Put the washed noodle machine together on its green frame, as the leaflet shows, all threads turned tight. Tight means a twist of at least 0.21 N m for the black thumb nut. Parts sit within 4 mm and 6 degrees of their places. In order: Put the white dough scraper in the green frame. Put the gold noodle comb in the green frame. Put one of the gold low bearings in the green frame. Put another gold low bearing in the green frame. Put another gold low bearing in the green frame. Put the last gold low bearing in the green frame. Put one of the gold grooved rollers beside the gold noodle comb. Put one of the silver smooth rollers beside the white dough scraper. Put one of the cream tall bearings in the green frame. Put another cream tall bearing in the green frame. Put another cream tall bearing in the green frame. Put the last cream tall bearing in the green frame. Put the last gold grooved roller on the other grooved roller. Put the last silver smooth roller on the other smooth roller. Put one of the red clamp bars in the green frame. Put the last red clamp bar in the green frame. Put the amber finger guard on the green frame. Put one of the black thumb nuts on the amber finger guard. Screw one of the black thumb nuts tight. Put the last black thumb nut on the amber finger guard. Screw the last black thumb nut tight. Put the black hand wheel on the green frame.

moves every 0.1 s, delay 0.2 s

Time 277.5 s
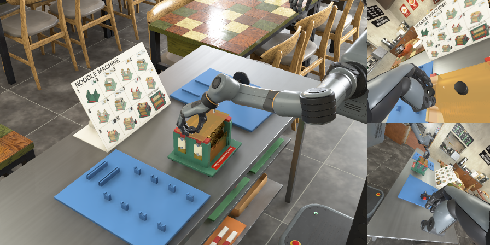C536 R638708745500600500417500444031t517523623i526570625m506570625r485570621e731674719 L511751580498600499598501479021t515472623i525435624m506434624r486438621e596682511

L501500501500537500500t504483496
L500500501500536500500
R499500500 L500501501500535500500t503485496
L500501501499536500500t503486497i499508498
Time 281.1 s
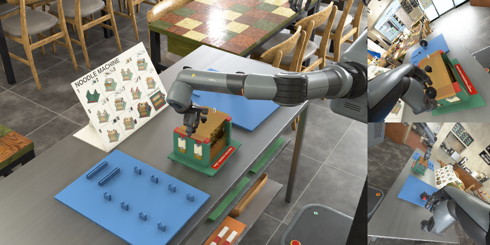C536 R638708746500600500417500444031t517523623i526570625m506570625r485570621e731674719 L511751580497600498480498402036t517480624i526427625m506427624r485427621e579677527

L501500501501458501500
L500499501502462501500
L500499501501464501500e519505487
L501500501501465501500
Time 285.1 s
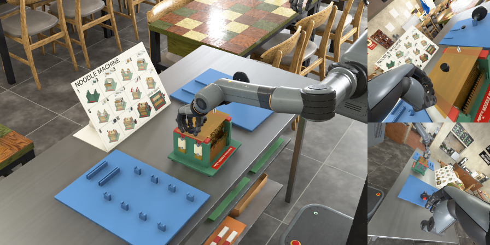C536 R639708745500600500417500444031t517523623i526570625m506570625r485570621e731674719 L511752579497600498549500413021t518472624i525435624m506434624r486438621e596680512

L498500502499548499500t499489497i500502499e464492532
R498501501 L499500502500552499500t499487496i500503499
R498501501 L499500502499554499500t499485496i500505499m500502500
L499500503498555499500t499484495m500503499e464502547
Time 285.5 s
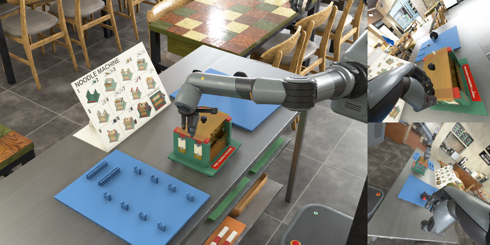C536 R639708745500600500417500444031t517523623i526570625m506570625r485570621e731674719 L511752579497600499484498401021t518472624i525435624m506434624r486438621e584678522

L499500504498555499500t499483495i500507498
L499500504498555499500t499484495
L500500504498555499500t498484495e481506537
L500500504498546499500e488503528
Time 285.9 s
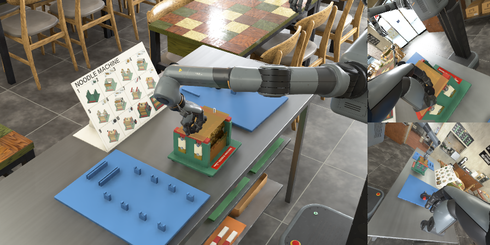C536 R638708745500600500417500444031t517523623i526570625m506570625r485570621e731674719 L511752579496600500416497445021t519471623i525435624m506434624r486438621e570678540

L501499504498534499500e494501517
L501499504499520500500t499484495i500508498m500504499e497499509
Lt499483495
hold
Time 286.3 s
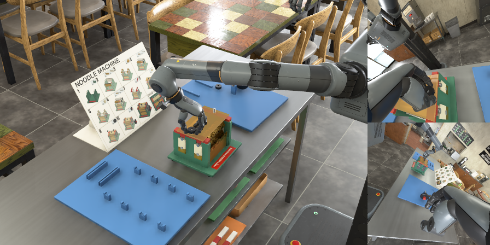C536 R638708745500600500417500444031t517523623i526570625m506570625r485570621e731674719 L510752579498600500400498503021t518471623i525434624m506433624r486438621e564680551

hold
L502497503t499486496i500507499
L502496503499498500500t499494499i500503500m500502500
L502496504499486500500t500501500i500499500m500499500
L502496504500472500500t500501500r500499500
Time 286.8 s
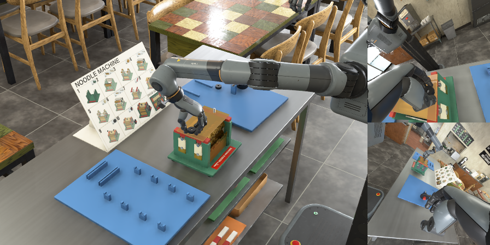C536 R638708745500600500417500444031t517523623i526570625m506570625r485570621e731674719 L510752579497600500400497506021t518471623i525434624m506433624r486438621e564680552

L502497503501458500500t500501499i500498499m500498499r500497500
L501498501501449500500t500501500i500499500m500497500r500496500e514495471
L501499499501446500500t500503499i500496500m500495500r499494500
L501499498501446500500t500505500m500497501r499491500
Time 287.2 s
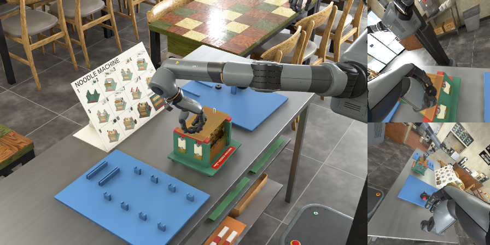C536 R638708746500600500417500444031t517523623i526570625m506570625r485570621e731674719 L511751580497600499406497467026t518474624i525432624m506432624r486437621e566680547

L502499498502445500500t500505499
L502499499502445500500t500503500i500498500m500499500
L502500500501447500500t500501500
L502501500501450500500
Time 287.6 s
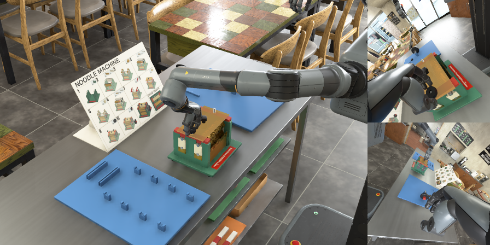C536 R638708746500600500417500444031t517523623i526570625m506570625r485570621e731674719 L510751580497600498460497408034t517479623i526428624m506428625r485428621e576677530

L501500500502455501500
L501500500501460501500e526507480
L501500500501463501500
L501499501501465501500
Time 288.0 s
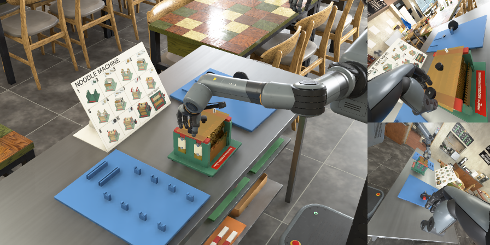C536 R638708746500600500417500444031t517523623i526570625m506570625r485570621e731674719 L511751580498600499534499406036t517480623i526427624m506427624r485426621e592679515

L501500501501465500500
L500500501501465501500
L500501501500463501500
L500501500500460501500
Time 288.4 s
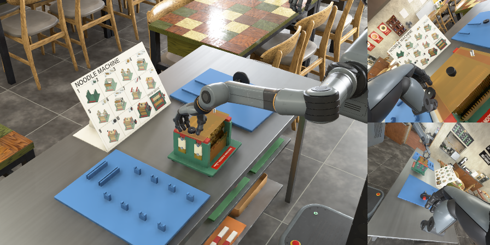C536 R638708746500600500417500444031t517523623i526570625m506570625r485570621e731674719 L511751580499600499578501438036t517480623i526427624m506427624r485426621e598680510

L500500500501457501500
L500500500501452500500
L500501500500448500500
L499501500500446500500
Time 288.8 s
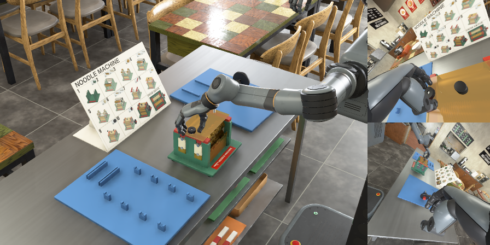C536 R638708746500600500417500444031t517523623i526570625m506570625r485570621e731674719 L511751580498600500600502493036t517480623i526427624m506427624r485426621e596680512

L499500500500445500500e463494535
L500500499500445500500
L500499499499445500500
L501500500500445499500
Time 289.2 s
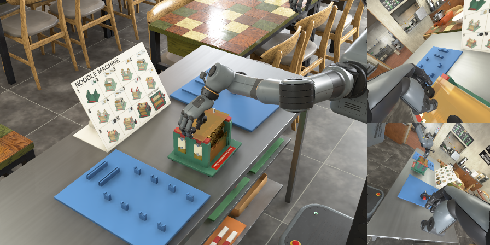C536 R638708746500600500417500444031t517523623i526570625m506570625r485570621e731674719 L511751580498600501574501567036t517480623i526427624m506427624r485426621e581678524

L501500501500449499500t500497500i500502500m500502500r500504500e478498537
L501502500500462499500t500495500i500504500m500504500r501506500
L501502500500476499500
L501502500500488499500t500496500i500504500m500504500r501506500
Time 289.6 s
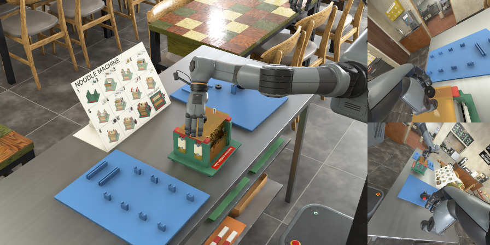C536 R638708746500600500417500444031t517523623i526570625m506570625r485570621e731674719 L511751580497600500502500600036t517480623i526427624m506427624r485427621e570677540

L501500500500499499500t500497500i500504500m500504500
L501500500500513499500t500497500i500499500m500504500
L500500500500526500500t500497500
L500500500499539500500t500495499i500504499m500501500r500502500
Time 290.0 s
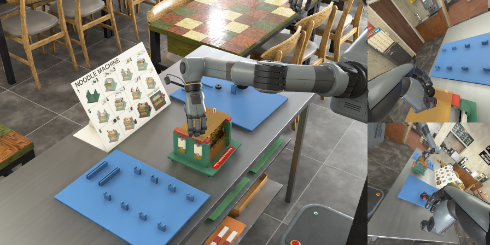C536 R638708746500600500417500444031t517523623i526570625m506570625r485570621e731674719 L511752580498600500481500598026t517474623i525431625m506432624r486434621e568678544

L500500500499549500500t501484495i499511497m500504498
L501501500499554499500t502474491i499517496m500507497
L501500500499554499500t502474491i499515496m500509497
L501500500500554500500m500510497r500502500
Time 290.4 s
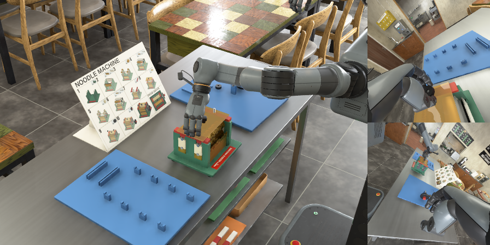C536 R638708746500600500417500444031t517523623i526570625m506570625r485570621e731674719 L510752580498600500536501593022t518471623i525433624m506433625r486437621e573678534

L500500500500554500500t502477492
L500500500500554500500t503480493i499512497m500509497
L500500500500553500500t502483494i499510497m500508497
L499500500500549500500t502485496i499508498e525505483
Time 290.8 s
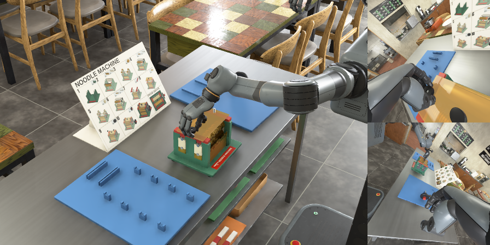C536 R638708745500600500417500444031t517523623i526570625m506570625r485570621e731674719 L511752580498600499593502537020t517470623i525435624m506433625r486438621e587679518

L499500501500544500500t502488497i499507498m500507498
L499500501500541500500t502489497i500505498m500505498
R500501501 L499500501500538499500t502489497i500504499
L498500501500535500500t501490497
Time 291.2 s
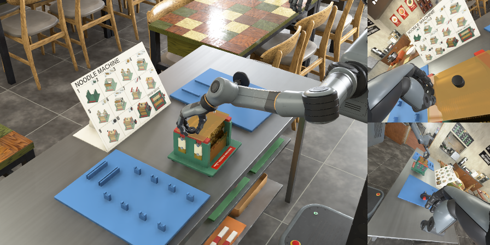C536 R638708745500600500417500444031t517523623i526570625m506570625r485570621e731674719 L511752580498600498593501464020t516471623i525435624m506434624r486439621e598681510

L498500501500535500500t501488497i500505499
L499500501499536500500t501486496i500506499
L498500502499536499500t501484495
L498501502499539499500
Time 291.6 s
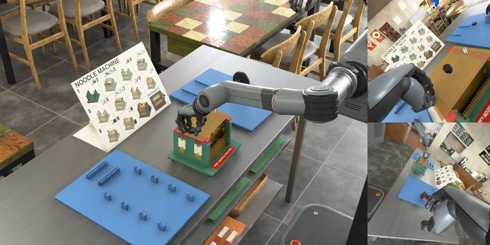C536 R639708745500600500417500444031t517523623i526570625m506570625r485570621e731674719 L511752579498600499560500420021t518472623i525435624m506434624r486439621e596680512

L499500502499546499500
L499500502499551499500t500484496
L498500503499553499500
R499500501 L499500503499554499500e462500546
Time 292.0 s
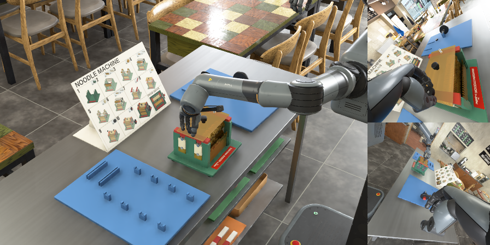C536 R639708745500600500417500444031t517523623i526570625m506570625r485570621e731674719 L511752579497600498503499400021t518472623i525435624m506435624r486439621e586678520

R499500501 L499500503498555499500t499486496m500503499
L499500504498555499500t499487496i500505498
R500501501 L499500504498555499500t498488497e479506541
L500500504498551500500i500504499e485502533
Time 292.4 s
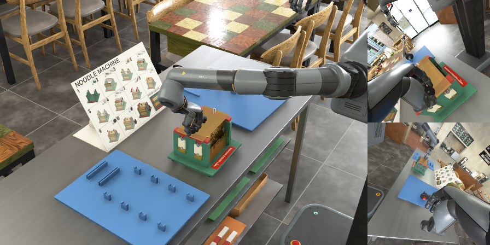C536 R638708745500600501417500444031t517523623i526570625m506570625r485570621e731674719 L511752579497600500429498429021t519472623i525435624m506435624r486439621e571678538

L500499504498540500500t499486496i500506499e492500522
L501499504498527500500t499485496
L501500504499513500500t498485496
L501500504499504500500t498486496
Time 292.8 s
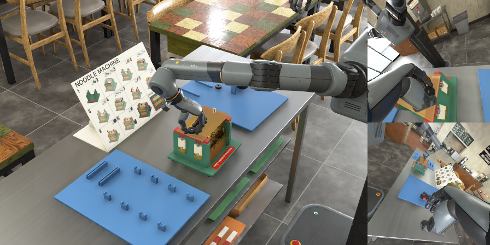C536 R638708745500600500417500444031t517523623i526570625m506570625r485570621e731674719 L511752579497600501400497494021t519472623i525434624m506434624r486439621e564680551

hold
hold
L501498503t499492498i500504499m500502499
L501496503500498500500t500499500i500501500m500501500
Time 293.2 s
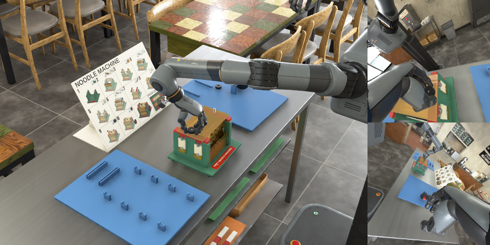C536 R638708745500600500417500444031t517523623i526570625m506570625r485570621e731674719 L510752579497600500400497506021t518472623i525434624m506434624r486439621e564680552

R500500501 L501496503500486500500t500501500i500499500m500499500r500499500
L501496503500472501500t500501500i500499500m500499500r500498500
L501497502501458501500t500502500i500498500m500498500r500497500
L501499500501449500500t500502500i500499500m500497500r500497500e514494472
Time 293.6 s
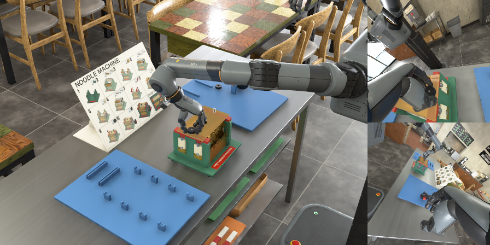C536 R638708745500600500417500444031t517523623i526570625m506570625r485570621e731674719 L510752580497600499400497491024t519474624i525432625m506433624r486438621e564680551

L501500498501446500500t499505500i500496500m500495500r499492500
L501499499502446500500t499505500r499490500
L501499499502445500500t498504499i500497500m500497500
L501499499501445500500r500496500
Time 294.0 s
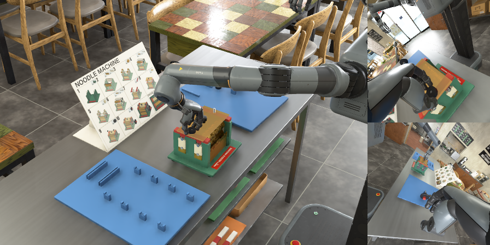C536 R638708746500600500417500444031t517523623i526570625m506570625r485570621e731674718 L510751580497600499434497425032t518478624i526430625m506429624r486432621e570678539

L502500499501447500500t499500500i500499500
L501500499502450500500
L501500500502455501500
L501500500501460501500t500499500
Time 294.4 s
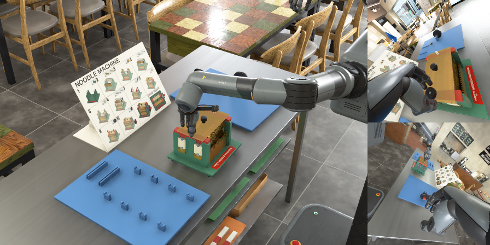C536 R638708745500600500417500444031t517523623i526570625m506570625r485570621e731674719 L511751580498600498509498400037t517481623i526427625m506427624r485426621e585678521

L501500501501463501500e521507485
L501500501501465501500
L501500501501465501500
L501501500500465500500
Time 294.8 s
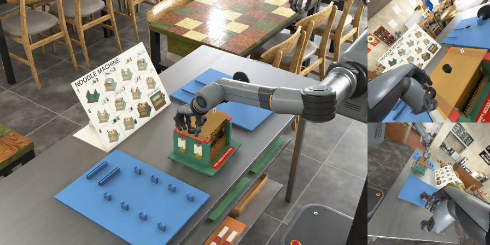C536 R638708745500600500417500444031t517523623i526570625m506570625r485570621e731674719 L511751580498600499564500423036t517480624i526427625m506427624r485426621e596680512

L500501501500463500500
L500501500500460501500
L500500500501457501500
L499500500501452501500
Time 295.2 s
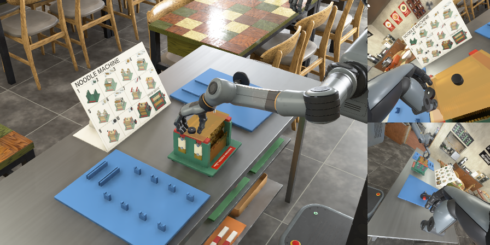C536 R638708745500600500417500444031t517523623i526570625m506570625r485570621e731674719 L511751580499600499595501469036t517480623i526427625m506427624r485426621e598680511

L499501500500448500500
L499501500500446500500
L500500500500445500500e463494535
L500500499500445500500
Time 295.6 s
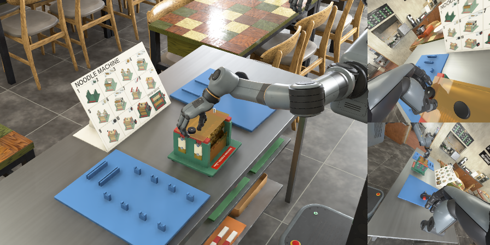C536 R638708745500600500417500444031t517523623i526570625m506570625r485570621e731674719 L511751580498600500591502541036t517480624i526427625m506427624r485426621e589679517

L500499499499446500500
L501500500499446499500e473497540
L501500501500448499500t500497500i500504500m500503500r500504500
L501501501500461499500t500495500i499506500m500504500r501506500
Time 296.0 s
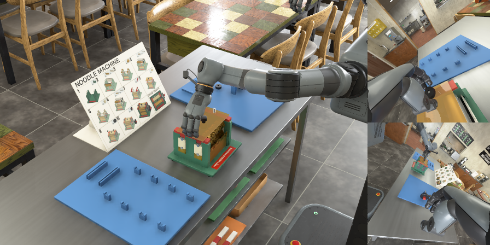C536 R638708746500600500417500444031t517523623i526570625m506570625r485570621e731674719 L510751580497600500531501595036t517480624i526427625m506427624r485426621e574678532

L501504500500476499500m500504500
L501502499500489499500t500496500i500505500m500504500r500505500
L501501500500500499500t500496500i500500499m500504500
L501500501500513500500t500496500i500499500m500504500
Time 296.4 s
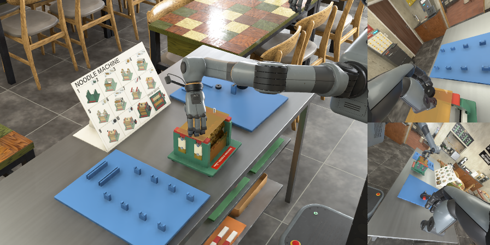C536 R638708746500600500417500444031t517523623i526570625m506570625r485570621e731674719 L511752580497600499481500598027t517476623i525432625m506431624r486432621e568678543

L501500501500525500500t501494499i500505499m500501500r500504500
L500501500499539499500t501485495i499512497m500503498e513497478
L500501500499550499500t502477492i499517495m500506497
L500501500500554500500t501481494i499514496
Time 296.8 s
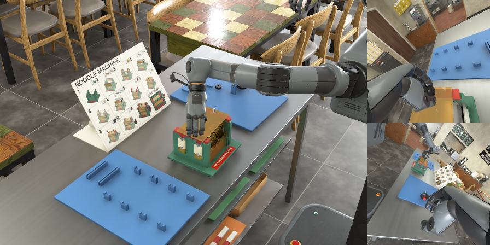C536 R638708746500600500417500444031t517523623i526570625m506570625r485570621e731674719 L511752580498600500507501600023t517472623i525432625m506433625r486436621e569678540

L500500500500554500500i499515496m500508498r500502500
L500500500499554500500i499514496
L500500500499554500500m500507498
L500500501500554500500t503484495i499512497m500506498
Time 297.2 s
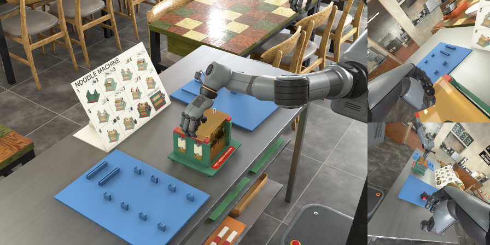C536 R638708745500600500417500444031t517523623i526570625m506570625r485570621e731674719 L511752580498600499577502563020t516471623i525434625m506433624r486439621e580678525

R500500501 L500500502500553500500t502486496i499510497
L500500502500549500500t502488497m500505498
L499500502500544499500t502489497i499509498
L499500502500540500500t502490497i499508498m500504498
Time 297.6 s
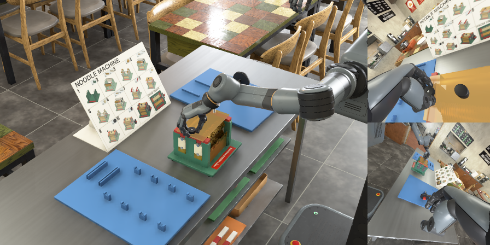C536 R638708745500600500417500443031t517523623i526570625m506570625r485570621e731674719 L511752579498600499599502488021t516471623i525435625m506433625r486439621e595679513

L500500502500537500500i499507498m500503499
L499500501499535500500i500505498
L499500501499534500500t502487497i500506499
L499500501499535500500t502485496i500506498
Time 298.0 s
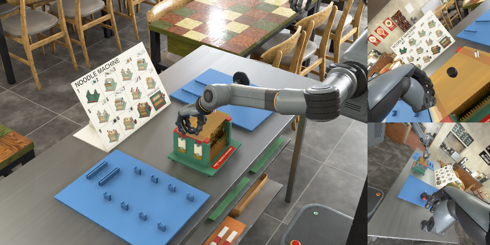C536 R638708746500600500417500444031t517523623i526570625m506570625r485570621e731674719 L511752580498600499575501434021t516473623i525436624m506434624r486439621e598679511

L499500501499536500500t502484496
L499501501499539499500
L499500501499545499500
L499500501499551499500m500502499e463496534
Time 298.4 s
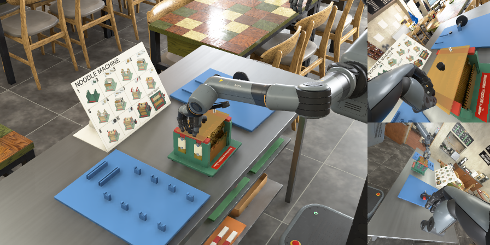C536 R639708745500600500417500444031t517523623i526570625m506570625r485570621e731674719 L511752579497600499531500405021t518473623i525436624m506435624r486439621e593679514

L499500502499554499500
R499501501 L499500502498555499500
L499500502498555499500t499484495i499508498
L499500503498555499500e472505545
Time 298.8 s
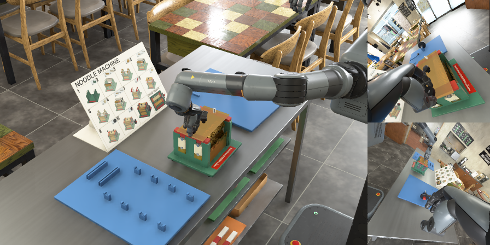C536 R638708745500600500417500444031t517523623i526570625m506570625r485570621e731674719 L511752579497600500456499410021t519473623i525436624m506435624r486439621e578678527

L499500503497555500500t499484495
L500500503497552500500
L500500503498541500500
R501500501 L500500504498529500500e495499515
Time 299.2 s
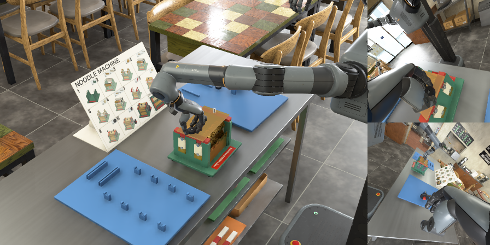C536 R638708745500600500417500444031t517523623i526570625m506570625r485570621e731674719 L511752579497600501404497471021t519473623i525435624m506435624r486439621e566680545

L501500503498515500500
hold
Lt498484496
hold
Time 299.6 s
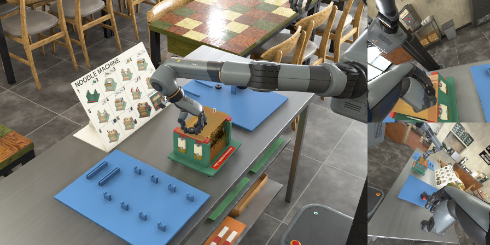C536 R638708745500600500417500444031t517523623i526570625m506570625r485570621e731674719 L511752579498600500400498506021t519472623i525435624m506435624r486439621e564681551

L500499503t498490498i500506499m500502500
L500497503t500498499i500501500m500501500
L501496503500496501500t501501500i500499500m500499500r500499500
R499501501 L501496503500483501500t500502500i500499500r500498500
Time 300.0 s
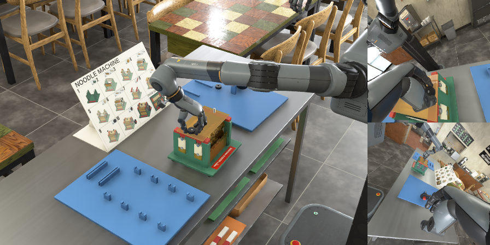C536 R638708745500600500417500444031t517523623i526570625m506570625r485570621e731674719 L510752579498600500400498506021t518472623i525435625m506434624r486439621e564681551

L501497501500469500500t500502500i500499500m500498500r500497500
L500498499500456500500t500502500i500499500m500497500r500497500
L500499499501449500500t499504499i500496499m500495500r499493500e515493471
L501500498501446500500t499504500r499490500
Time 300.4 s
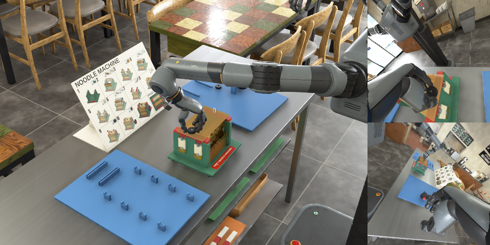C536 R638708746500600500417500444031t517523623i526570625m506570625r485570621e731674719 L511751581497600500404497473027t519476624i525432625m506433624r486437621e565681548

L501500497501445500500i500496500m500497500
L502499498501445500500t499501500
L502499500501447500500t499500500
L501500500501448501500
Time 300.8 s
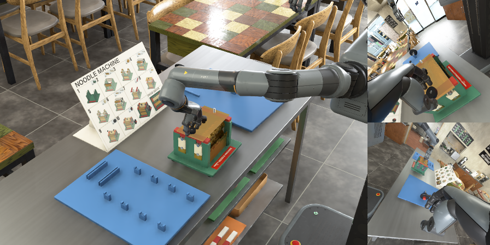C536 R638708745500600500417500444031t517523623i526570625m506570625r485570621e731674719 L510751580497600498455497411035t518480623i526427625m506428624r485428621e574678533

L501501499501451501500
L501500500502456501500
L501500500501461501500
L501500500501464501500e519505487
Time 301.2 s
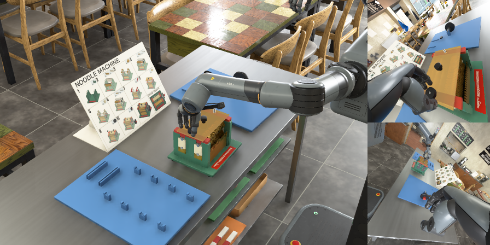C536 R638708745500600500417500444031t517523623i526570625m506570625r485570621e731674719 L511751580498600498530499404036t517480623i526427625m506428624r485427621e589678517

L501500500501465501500m500499500
L501500501501465501500
L501501501500465500500
L500500501500462501500
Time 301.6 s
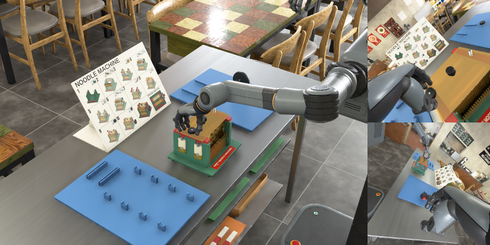C536 R638708745500600500417500444031t517523623i526570625m506570625r485570621e731674719 L511751580498600499576501435036t517480623i526427625m506427624r485427621e598680511

L500500501500458501500
L500500501501455501500
L500500500501450501500
L500501499500447500500
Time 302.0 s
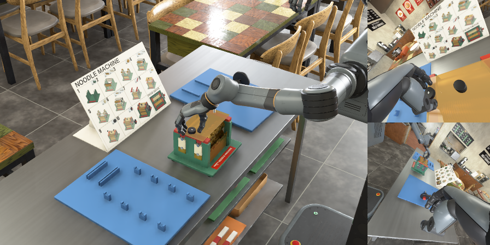C536 R638708745500600500417500444031t517523623i526570625m506570625r485570621e731674719 L511751580498600500599501489036t517480623i526427625m506427624r485427621e597679512

L499501500500446500500
L499500500500445500500e462497537
L500500500499445500500
L500499500499445500500
